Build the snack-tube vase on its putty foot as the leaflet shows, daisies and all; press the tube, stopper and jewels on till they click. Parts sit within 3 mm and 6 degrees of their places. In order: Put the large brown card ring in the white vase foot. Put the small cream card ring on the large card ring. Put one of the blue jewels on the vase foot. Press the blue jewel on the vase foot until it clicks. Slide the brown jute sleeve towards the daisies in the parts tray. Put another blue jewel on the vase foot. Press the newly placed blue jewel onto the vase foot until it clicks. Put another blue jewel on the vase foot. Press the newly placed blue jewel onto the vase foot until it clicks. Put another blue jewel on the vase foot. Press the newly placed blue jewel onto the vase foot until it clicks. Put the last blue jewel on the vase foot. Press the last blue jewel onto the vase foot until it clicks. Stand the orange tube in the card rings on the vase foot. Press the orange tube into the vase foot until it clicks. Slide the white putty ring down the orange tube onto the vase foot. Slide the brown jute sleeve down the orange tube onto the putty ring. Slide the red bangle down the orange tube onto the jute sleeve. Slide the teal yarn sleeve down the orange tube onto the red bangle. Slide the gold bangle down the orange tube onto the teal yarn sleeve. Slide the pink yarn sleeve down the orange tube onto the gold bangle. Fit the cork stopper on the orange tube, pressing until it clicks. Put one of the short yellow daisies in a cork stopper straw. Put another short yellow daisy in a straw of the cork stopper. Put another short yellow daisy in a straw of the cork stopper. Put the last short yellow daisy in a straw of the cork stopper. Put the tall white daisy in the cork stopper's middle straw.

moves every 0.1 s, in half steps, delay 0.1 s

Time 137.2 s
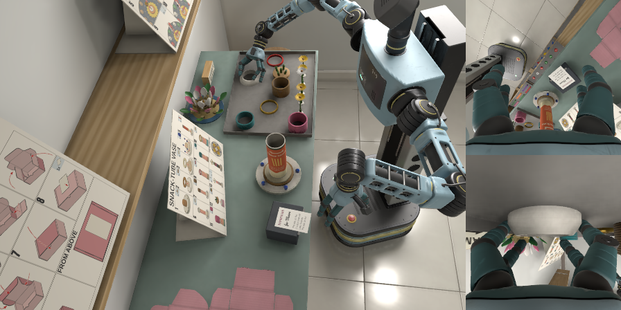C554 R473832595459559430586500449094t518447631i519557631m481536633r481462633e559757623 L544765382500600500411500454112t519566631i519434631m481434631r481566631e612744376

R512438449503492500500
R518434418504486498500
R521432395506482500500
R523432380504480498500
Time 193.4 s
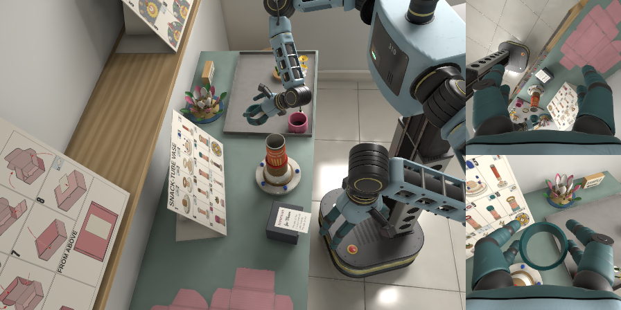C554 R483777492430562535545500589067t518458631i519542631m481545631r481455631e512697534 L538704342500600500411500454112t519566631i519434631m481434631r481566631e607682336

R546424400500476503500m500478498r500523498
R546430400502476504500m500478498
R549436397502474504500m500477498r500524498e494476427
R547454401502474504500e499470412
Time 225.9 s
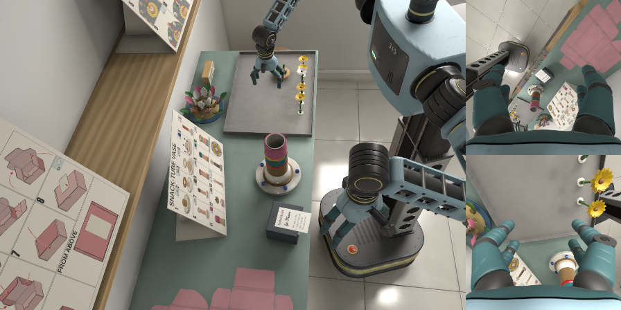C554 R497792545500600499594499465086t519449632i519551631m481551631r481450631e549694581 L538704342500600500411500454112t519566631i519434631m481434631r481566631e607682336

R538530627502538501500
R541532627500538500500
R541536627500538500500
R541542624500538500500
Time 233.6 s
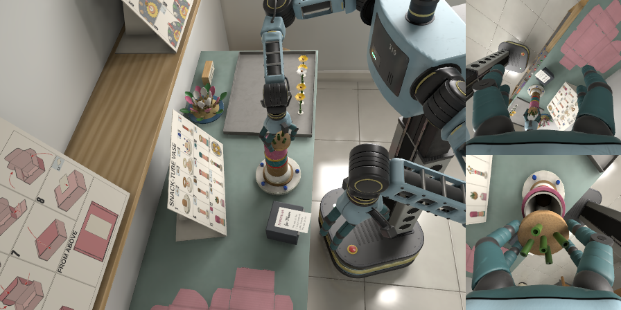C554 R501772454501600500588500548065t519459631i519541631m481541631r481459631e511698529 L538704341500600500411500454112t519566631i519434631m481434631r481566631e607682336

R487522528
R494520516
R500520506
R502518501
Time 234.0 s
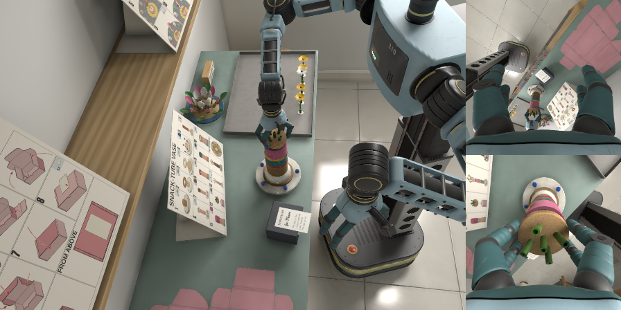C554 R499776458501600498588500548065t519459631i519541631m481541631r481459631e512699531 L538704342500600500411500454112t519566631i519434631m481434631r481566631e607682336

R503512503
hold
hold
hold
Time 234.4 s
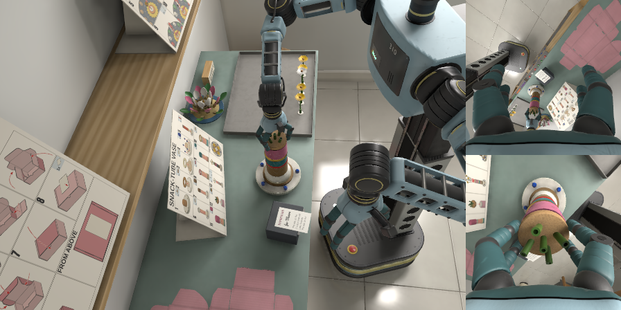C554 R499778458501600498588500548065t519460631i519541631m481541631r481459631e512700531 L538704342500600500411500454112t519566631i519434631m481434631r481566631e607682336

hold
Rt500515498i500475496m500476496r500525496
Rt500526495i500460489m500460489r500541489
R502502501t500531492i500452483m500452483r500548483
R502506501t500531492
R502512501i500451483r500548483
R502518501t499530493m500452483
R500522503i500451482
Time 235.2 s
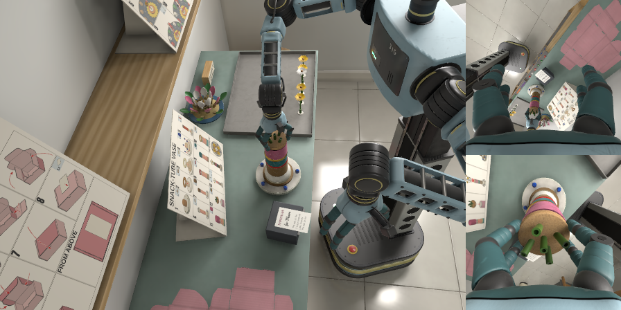C554 R499778458501600498588500548063t520461631i519540631m481540631r481460631e512700531 L538704342500600500411500454112t519566631i519434631m481434631r481566631e607682336

R500522503
hold
hold
R502510501t499533491i500448480m500449480r500551480
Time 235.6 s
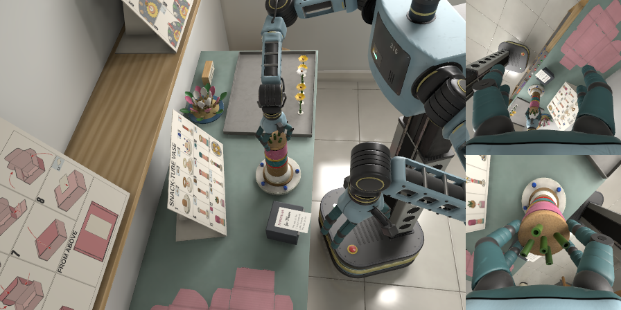C554 R499779458501600498588500548063t519461631i519540631m481540631r481460631e512701530 L539704342500600500411500454112t519566631i519434631m481434631r481566631e607682336

R502502501t500527494i500458487m500458487r500542487
Rt500509499i500485498m500485498r500515498
R502502501t500499500i500501500m500501500r500499500
Rt500496500i500503500m500503500r500497500
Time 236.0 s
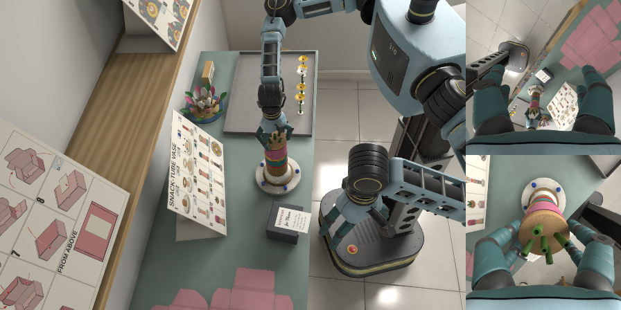C554 R499779458501600499588500548066t519460630i519542631m481542631r481460631e512700531 L538704342500600500411500454112t519566631i519434631m481434631r481566631e607682336

Rt500495500i500504500m500504500r500495500
Rt499489500i500510500m500510500r500489500
Ri500510500
Rt499494500i500505500m500505500r500494500
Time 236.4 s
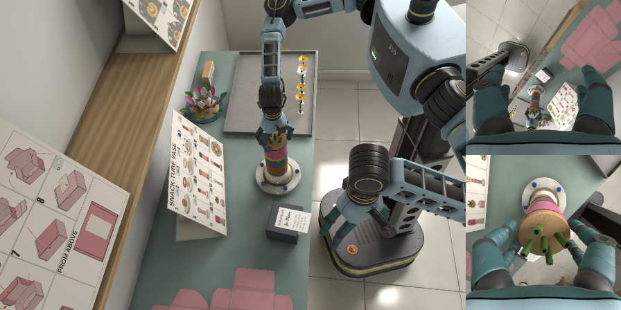C554 R499779458501600498588500548080t519453631i519548631m481548631r481453631e512701531 L538704342500600500411500454112t519566631i519434631m481434631r481566631e607682336

Ri500501500r500499500
Rt500501501i500498500m500499500
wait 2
R502466504
R502434504
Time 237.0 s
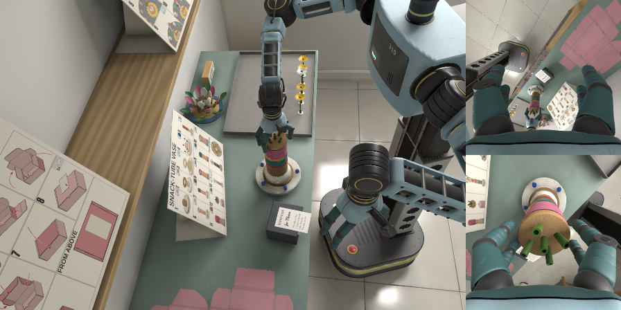C554 R499779458501600498588500548085t519450631i519551631m481551631r481450631e512701531 L538704342500600500411500454112t519566631i519434631m481434631r481566631e607682336

R502404504e494452508
R503396505
R510414522
R519442542501502498500t500505500i500494500m500494500r500505500
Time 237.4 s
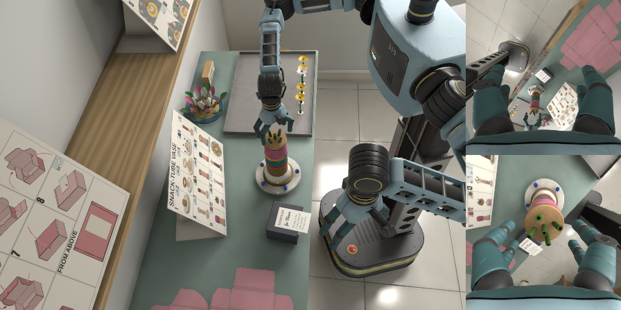C554 R499766458500600498588501547084t519450632i519550631m481551631r481450631e512694533 L538704342500600500411500454112t519566631i519434631m481434631r481566631e607682336

R531478574t500511500i500488500m500488500r500511500
R544508603501502498500i500488500m500488500r500511500
R551530619501502498500t500511500i500488500m500488500r500511500
R554544628501504498500t500503500i500495500m500495500r500505500
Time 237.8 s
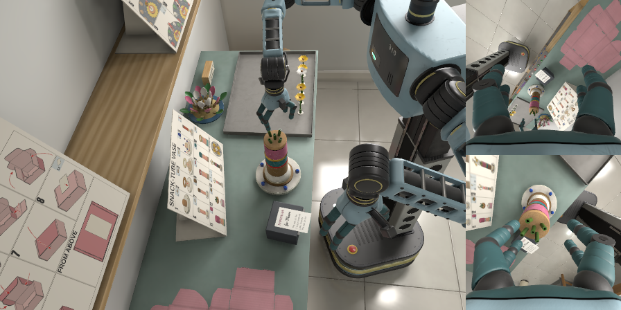C554 R503760468500600498588501547067t519459632i519542631m481542631r481458631e514691544 L538704342500600500411500454112t519566631i519434631m481434631r481566631e607682336

R555550626t500516497i500476496m500476496r500524496
R555554626503504500500t500504500i500496500m500496500r500505500
R557556625t500513497i500481496m500481496r500518496
R555556623t500496501i500507501m500507501r500494501e592502589
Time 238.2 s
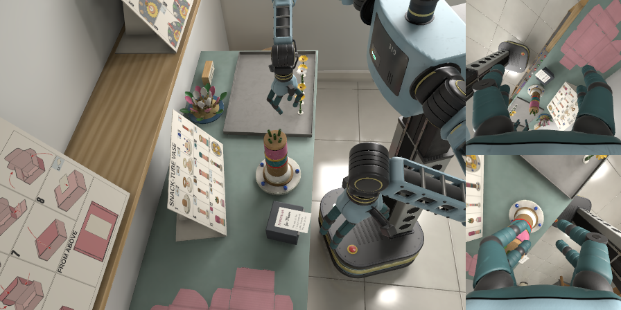C554 R511767489500600498589501545039t519471630i519526630m481526630r481473630e525693563 L538704342500600500411500454112t519566631i519434631m481434631r481566631e607682336

R555556623501502498500
R554558622501504498500
R553564619503504500500
R550572614
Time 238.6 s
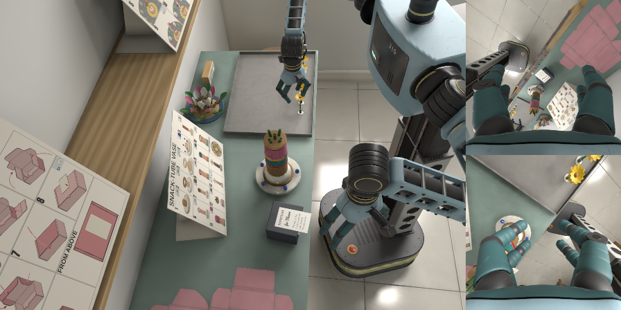C554 R520777509500600499590500544047t519468631i519531631m481531631r481469631e542693578 L538704342500600500411500454112t519566631i519434631m481434631r481566631e607682336

R546586603502502501500
R540596589502502501500r500499500
R529594564
R520582541
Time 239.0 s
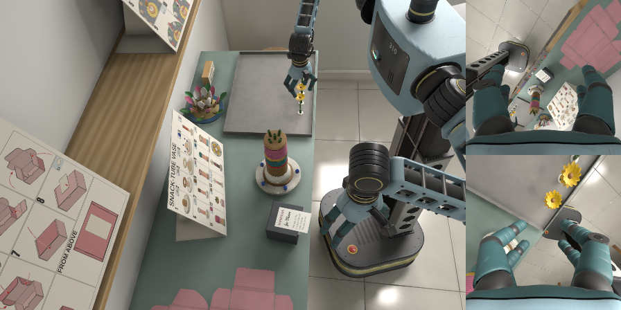C554 R528791527500600499591500542049t519467631i519532631m481533631r481468631e555693584 L538704342500600500411500454112t519566631i519434631m481434631r481566631e607682336

R510554519
R506528508
hold
hold
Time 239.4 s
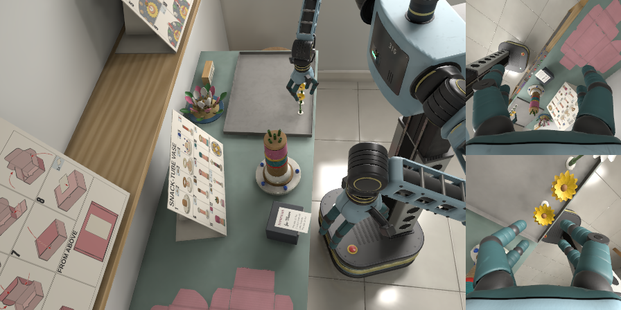C554 R530802532500600500591500542049t519467631i519533631m481533631r481467631e554695583 L538704342500600500411500454112t519566631i519434631m481434631r481566631e607682336

hold
hold
R500520500
R500542500
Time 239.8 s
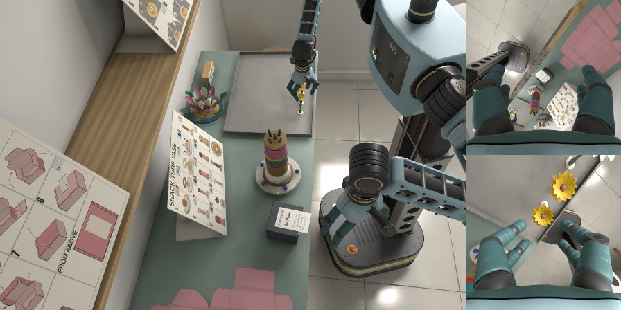C554 R530802532500600500591500542049t519467631i519533631m481533631r481467631e554695583 L538704342500600500411500454112t519566631i519434631m481434631r481566631e607682336

R501562498
R504570498500502500500
R504570498
R503564500
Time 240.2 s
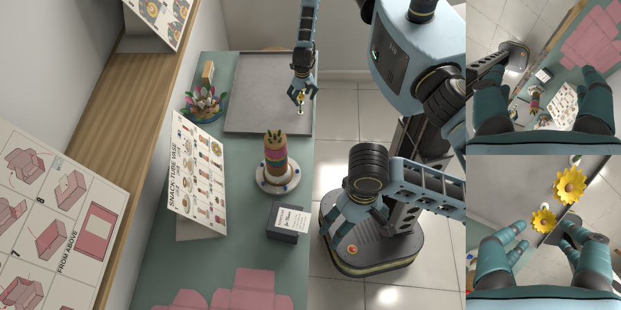C554 R530811532500600500591500542049t519467631i519533631m481533631r481467631e549700580 L538704342500600500411500454112t519566631i519434631m481434631r481566631e607682336

R503552500
R503538500
R503522500
hold
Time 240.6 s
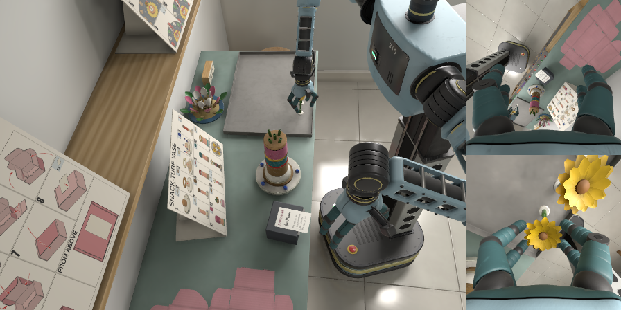C554 R530821532500600500591500541049t519467631i519533631m481533631r481467631e544706576 L538704342500600500411500454112t519566631i519434631m481434631r481566631e607682336

hold
Rt500505500i500495500m500495500r500505500
hold
Rt500505500i500495500m500495500r500505500
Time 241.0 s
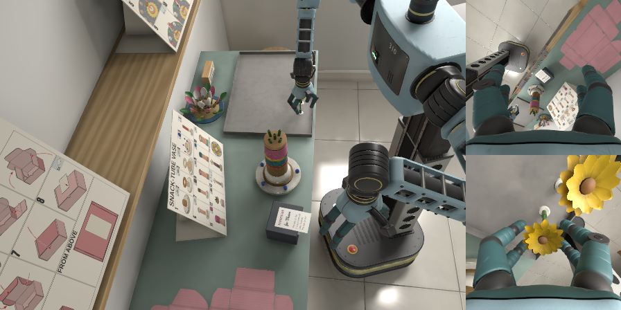C554 R530822532500600500591500541048t519468631i519532631m481532631r481468631e544706576 L538704342500600500411500454112t519566631i519434631m481434631r481566631e607682336

Rt500505500i500495500m500495500r500505500
Rt500505500i500495500m500495500r500505500
Rt500506500i500495500m500495500r500505500
Rt500506500i500495500m500495500r500505500
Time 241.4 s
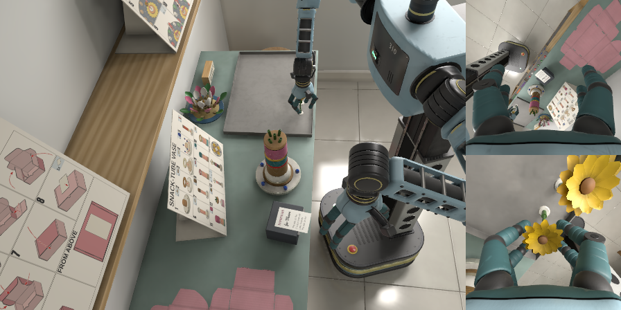C554 R530822532500600500591500541035t519475631i519526631m481526631r481474631e544706576 L538704342500600500411500454112t519566631i519434631m481434631r481566631e607682336

Rt500506500i500495500m500495500r500505500
Rt500506500i500495500m500495500r500505500
Rt500506500i500495500m500495500r500505500
Rt500506500i500495500m500495500r500505500
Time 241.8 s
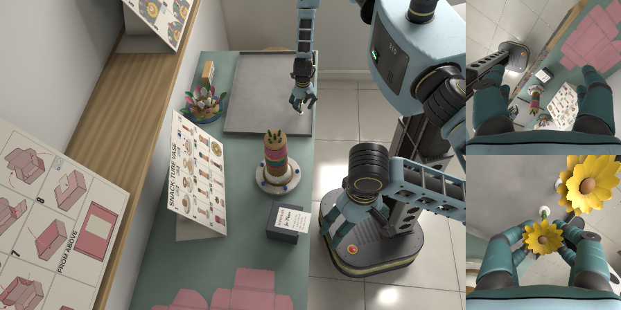C554 R530822532500600500591500541023t519482631i519520631m481521631r481479631e544706576 L538704342500600500411500454112t519566631i519434631m481434631r481566631e607682336

Rt500506500i500495500m500495500r500505500
Rt500506500i500495500m500495500r500505500
Rt500506500i500495500m500495500r500505500
Rt500506500i500495500m500495500r500505500
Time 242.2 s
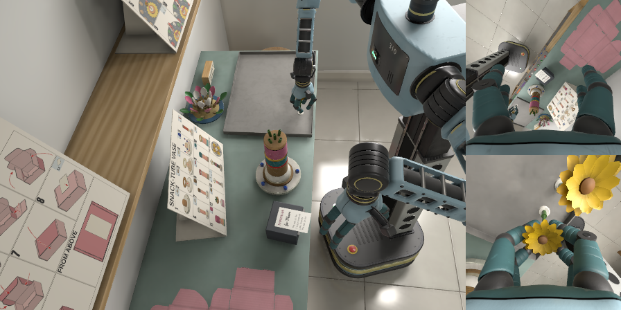C554 R530822532500600500591500541010t519489631i519515631m481515631r481485631e544706576 L538704342500600500411500454112t519566631i519434631m481434631r481566631e607682336

Rt500505500i500495500m500495500r500505500
Ri500495500m500495500r500505500
Rt500500499i500500499m500495500r500505500
Ri500500499m500495500r500505500
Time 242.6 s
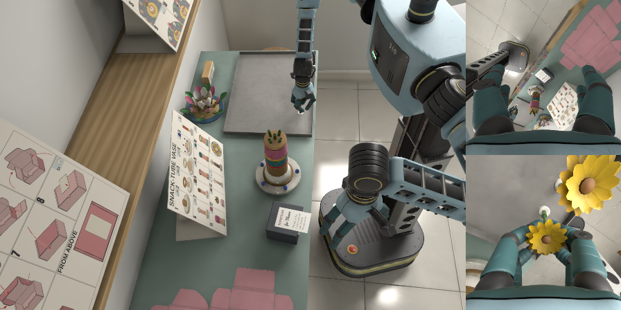C554 R530822532500600500591500541002t519494632i519512632m481510631r481490631e544706576 L538704342500600500411500454112t519566631i519434631m481434631r481566631e607682336

Rt500504498i500496498m500499499r500502499
R502500501t500505499i500494499m500498499r500502499
Rr500502498
hold
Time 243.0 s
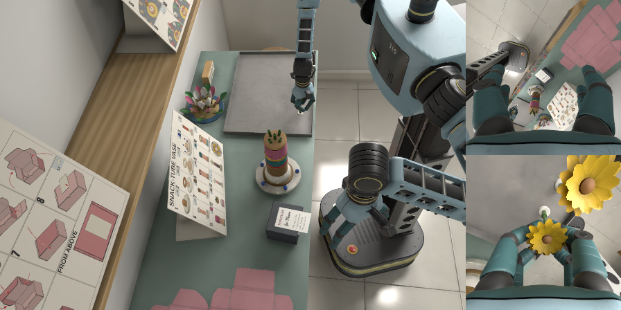C554 R530822532500600500591500541001t519494631i519511631m481507631r481493631e544706576 L538704342500600500411500454112t519566631i519434631m481434631r481566631e607682336

hold
R502478501
R502454501
R501436498
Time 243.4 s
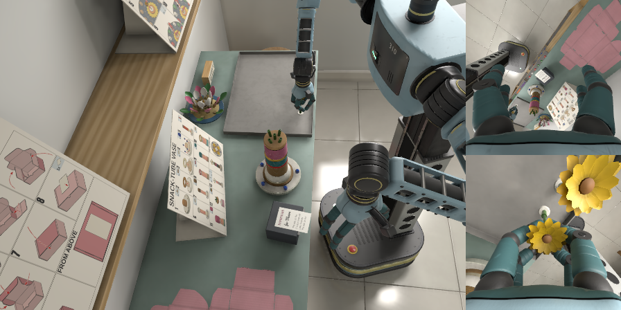C554 R530821532500600500591500541001t519494632i519511632m481507631r481493630e544705576 L538704342500600500411500454112t519566631i519434631m481434631r481566631e607682336

R498428490499502502500
R490422468496508502500
R481414445495516503500
R474408423493522505500
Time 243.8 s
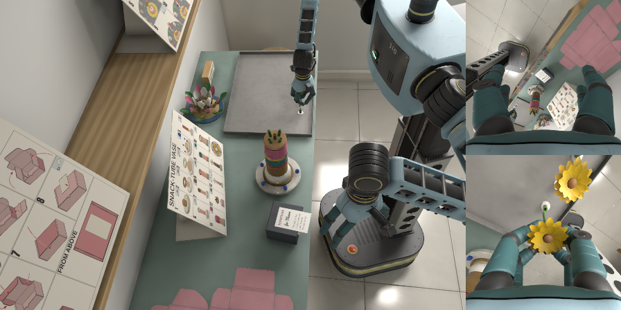C554 R529808529499600499592501539001t519495632i519511632m481507631r481493630e549699581 L538704342500600500411500454112t519566631i519434631m481434631r481566631e607682336

R470404409492526506500
R468402402491528508500
R469402400488528508500e460492479
R469402400488528508500
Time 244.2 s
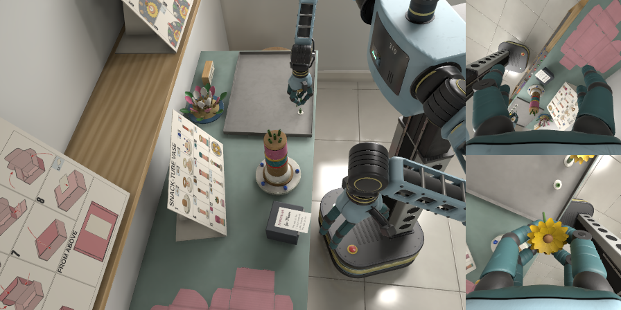C554 R525794516495600496596506526001t519495632i519511632m481507631r481493630e547698580 L538704342500600500411500454112t519566631i519434631m481434631r481566631e607682336

R468402399486528507500
R466402398488528505500
R466402398488528505500
R466402398488528505500
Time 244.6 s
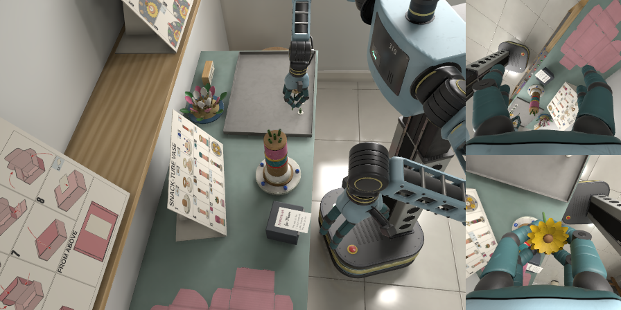C554 R519778499490599490599511510001t519495632i519511632m481507631r481493630e539697575 L538704342500600500411500454112t519566631i519434631m481434631r481566631e607682336

R469402397486528504500
R469404397485528505500e434482433
R469406397485528505500e435474426
R468416399485528505500e440478422
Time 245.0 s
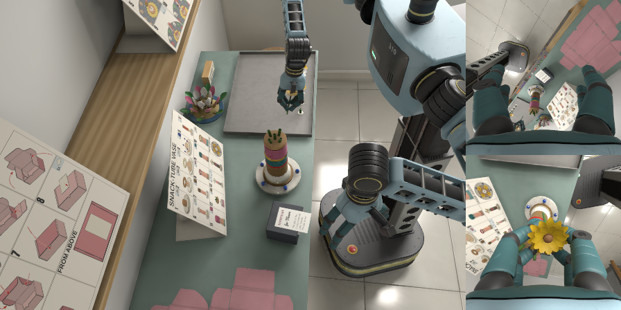C554 R512760479485598485599514490001t519495632i519511632m481507631r481493630e525694562 L538704342500600500411500454112t519566631i519434631m481434631r481566631e607682336

R471428404485526503500
R477460425487520502500
R486490449490514502500
R494504474
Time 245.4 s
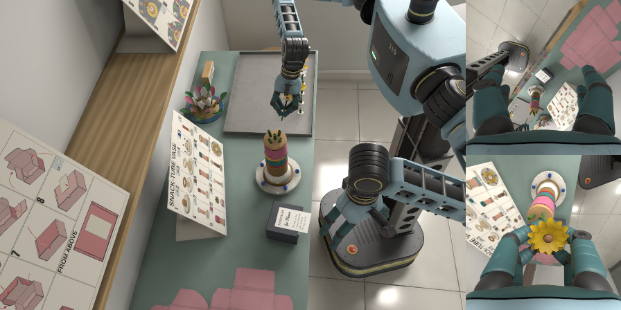C554 R507750465481596481596514477001t519495632i519511632m481507631r481493630e518693553 L538704342500600500411500454112t519566631i519434631m481434631r481566631e607682336

Rt500503499i500494497
hold
hold
hold
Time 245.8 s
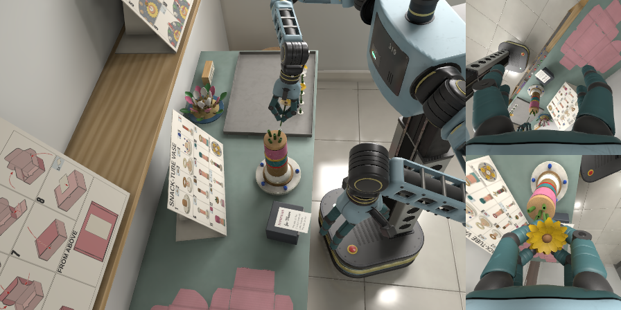C554 R506750462480596479595514473000t519494632i519511632m481507631r481493630e517693550 L538704342500600500411500454112t519566631i519434631m481434631r481566631e607682336

hold
R500510503503500500500
R497518503504502501500
R497522503504502501500
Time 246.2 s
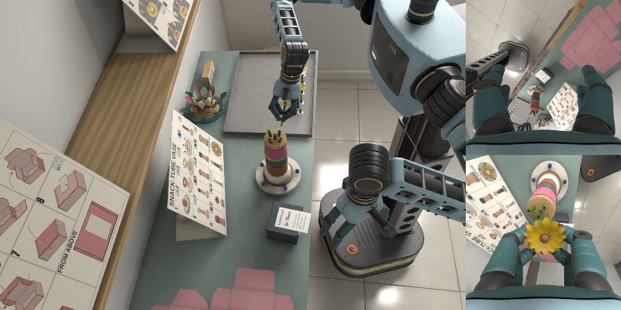C554 R506751462480596480595515473000t519494632i519511631m481507631r481493630e517694549 L538704342500600500411500454112t519566631i519434631m481434631r481566631e607682336

R496522502504502501500
R497520500
R497520500
R497524497
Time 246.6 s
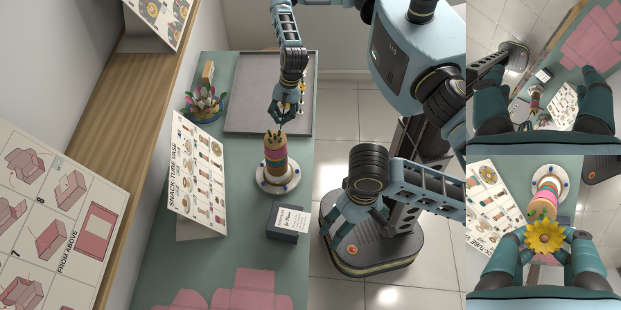C554 R505755461479596482595515473000t519494632i519511631m481507631r481493630e516695547 L538704342500600500411500454112t519566631i519434631m481434631r481566631e607682336

R497528497
R495528496
R495524496
R498516499
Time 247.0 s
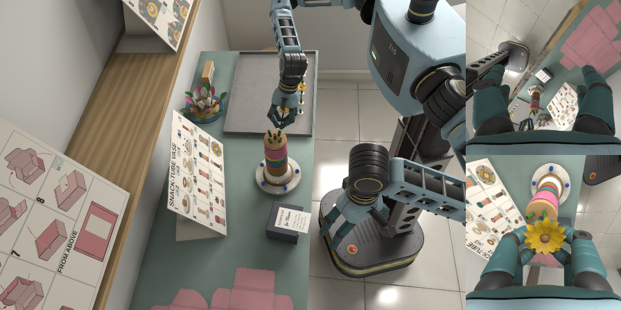C554 R504759461479596483595516473000t519494632i519511631m481507631r481493630e516697546 L538704342500600500411500454112t519566631i519434631m481434631r481566631e607682336

hold
hold
hold
Rt500502499i500497499m500499499r500501499
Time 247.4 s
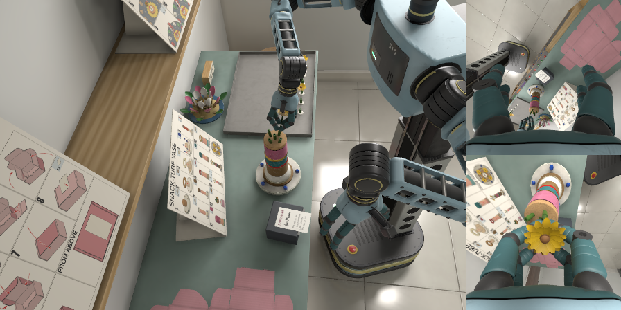C554 R504761460479596483595516473000t519494632i519511631m481507631r481493630e516698546 L538704342500600500411500454112t519566631i519434631m481434631r481566631e607682336

Rt500501500i500499500m500499500r500499500
Rt500498500i500502500m500502500r500498500
Rt500495500i500504500m500505500r500496500
Rt500487499i500511499m500511500r500490500
Rt500477499i500522500m500522501r500478501
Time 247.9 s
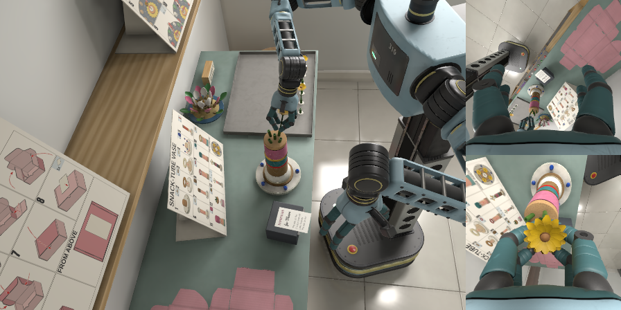C554 R504761460479596483595516473006t519491632i519513631m481510631r481490630e516698546 L538704342500600500411500454112t519566631i519434631m481434631r481566631e607682336

Rt500477500i500520500m500522501r500478501
Rt500485499i500512500m500516500
hold
hold
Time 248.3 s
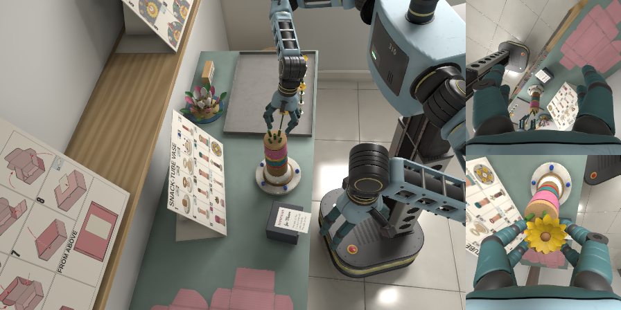C554 R504761460479596482595516473049t519468631i519532631m481531632r481469631e516698546 L538704342500600500411500454112t519566631i519434631m481434631r481566631e607682336

hold
Rm500501500
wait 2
R506474508
R514446515
R518420518e502458520
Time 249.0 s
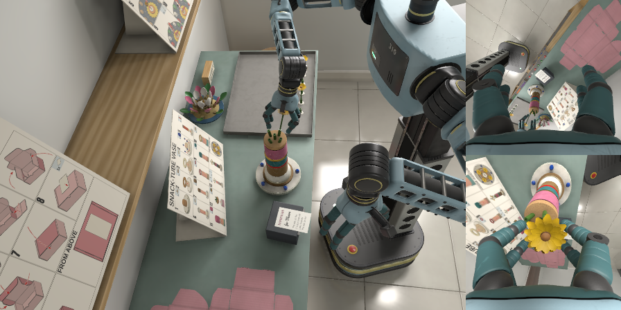C554 R504760460479596482595516473050t519467631i519533631m481533631r481467631e516698546 L538704342500600500411500454112t519566631i519434631m481434631r481566631e607682336

R520408523
R518396518
R514396517
R509414521
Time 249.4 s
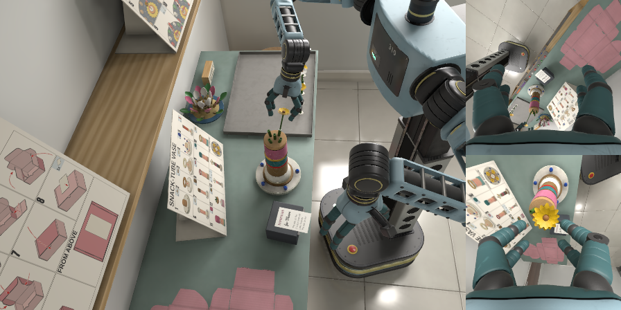C554 R507744463479596482595516472050t519467631i519533631m481533631r481467631e517689550 L538704342500600500411500454112t519566631i519434631m481434631r481566631e607682336

R503442534503500497500
R498484561504500495500
R494518587505500494500
R494550605506500492500
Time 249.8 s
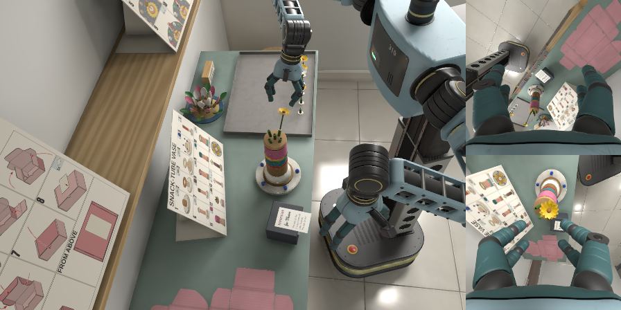C554 R507735468480596483595515473050t519467631i519533631m481533631r481467631e519686554 L538704342500600500411500454112t519566631i519434631m481434631r481566631e607682336

R492566614508500491500
R495576614508500491500
R498580614508500491500
R505582612506500492500
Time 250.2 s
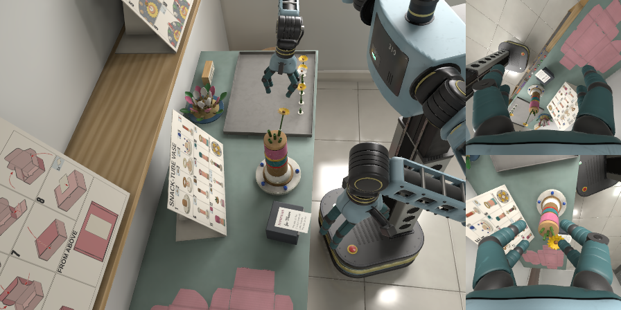C554 R506745486484598486596511473050t519467631i519533631m481533631r481467631e530690569 L538704342500600500411500454112t519566631i519434631m481434631r481566631e607682336

R512584610508502494500
R520584609508502494500
R527584607508502494500
R535584606508500494500
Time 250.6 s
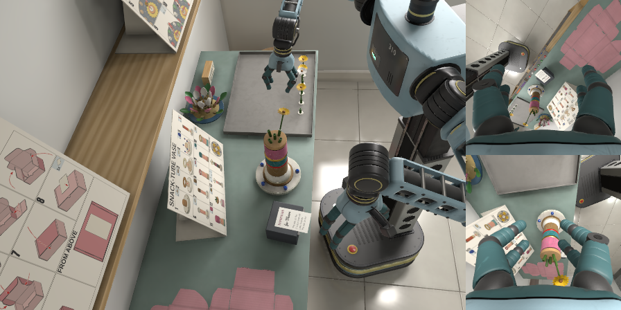C554 R507759504489599490596508473050t519467631i519533631m481533631r481467631e544692579 L538704342500600500411500454112t519566631i519434631m481434631r481566631e607682336

R542584602508500491500
R550582598508500491500
R557582596508500491500
R560582593508500494500
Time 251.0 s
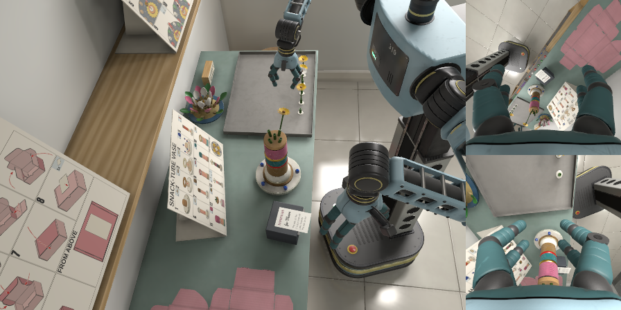C554 R513773522494600494596505473050t519467631i519533631m481533631r481467631e556691585 L538704342500600500411500454112t519566631i519434631m481434631r481566631e606682336

R561586592508500494500
R559590587507502495500
R555592581505502494500
R545586562505500494500
